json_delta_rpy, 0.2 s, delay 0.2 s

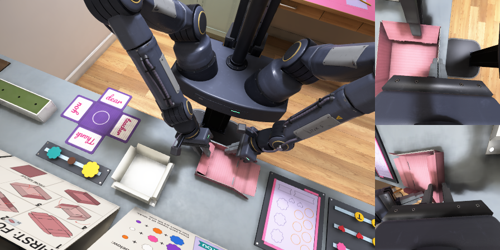R 359 5 37, 0 50 -87, 1 -87 -50, 22. L 306 88 27, 0 -50 -87, -100 -1 0, 1. Base. Camera 694 9 745, -50 -12 -86, -36 93 9

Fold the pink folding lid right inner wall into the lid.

{"right": {"position": {"x": -0.1, "y": 1.7, "z": -6.7}, "rotation": {"roll": -8.7, "pitch": -0.2, "yaw": 0.1}}, "left": {"position": {"x": 0.0, "y": 0.3, "z": -0.1}, "grip": 0.00}}
